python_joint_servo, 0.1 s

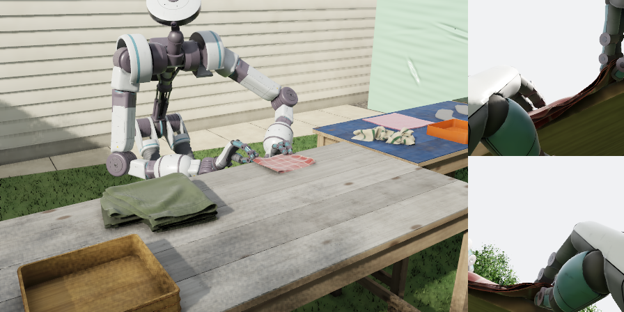R joints 33 14 -40 104 47 34 -43, 662 86 816, 94 34 -7, 6 2 100, 0, tips 22 45 155, 32 64 155, 5 62 155. L joints 55 57 -71 102 77 70 -33, 683 239 768, 96 -26 -9, -8 3 -100, 69, tips 21 -14 153, 30 -103 154, 6 -104 155. Torso joints 369. Base. Camera 2004 -803 1383, -81 48 -33, 52 86 -2
right.servo_j([0.579, 0.242, -0.707, 1.823, 0.814, 0.600, -0.748])
right.gripper.move(0.000)
right.move_thumb(0.022, 0.045, 0.155)
right.move_index(0.032, 0.064, 0.155)
right.move_middle(0.005, 0.062, 0.155)
left.servo_j([0.965, 0.993, -1.248, 1.775, 1.347, 1.217, -0.584])
left.gripper.move(0.069)
left.move_thumb(0.021, -0.014, 0.153)
left.move_index(0.030, -0.103, 0.154)
left.move_middle(0.006, -0.104, 0.155)
torso.move(0.369)
base.move(0.000, 0.000, 0.000)

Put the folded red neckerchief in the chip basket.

right.servo_j([0.578, 0.250, -0.711, 1.829, 0.812, 0.593, -0.747])
right.move_thumb(0.023, 0.068, 0.147)
right.move_index(0.029, 0.050, 0.149)
right.move_middle(0.006, 0.055, 0.151)
left.servo_j([0.959, 0.997, -1.248, 1.780, 1.345, 1.221, -0.585])
left.gripper.move(0.066)
left.move_thumb(0.021, -0.014, 0.154)
left.move_index(0.030, -0.101, 0.154)
left.move_middle(0.007, -0.100, 0.154)
